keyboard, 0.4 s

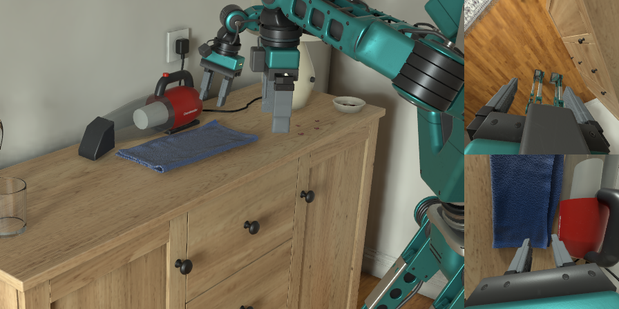R -24 598 1873, -22 98 -1, -88 -19 43, 40. L 90 419 1233, 0 100 0, -12 0 99, 94. Camera 696, 2 37 93, 100 -4 0

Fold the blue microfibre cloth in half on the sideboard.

R> d2 f11 w6 i3 q16 l2
